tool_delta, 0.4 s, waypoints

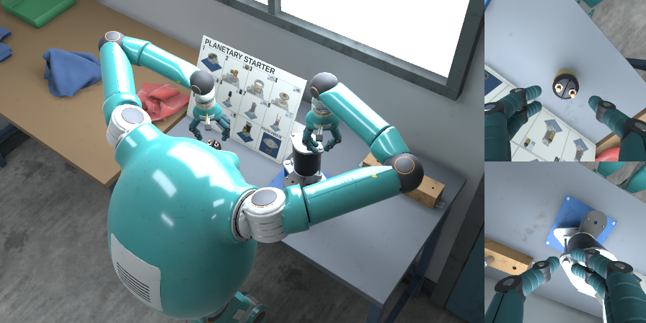R 132 1228 1037, 0 100 0, -99 0 16, 14, tips 0 -16 146, 12 15 147, -12 15 147. L -202 1344 1205, 0 100 1, -100 0 -3, 62, tips 0 40 146, 12 -39 147, -12 -39 147. Base. Camera 1465, -6 78 63, 100 8 0

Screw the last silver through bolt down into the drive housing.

R498495500500500389490t500506500i500495500m500495500 L500500500500500500501t500500500i500500500m500499500 B500500500
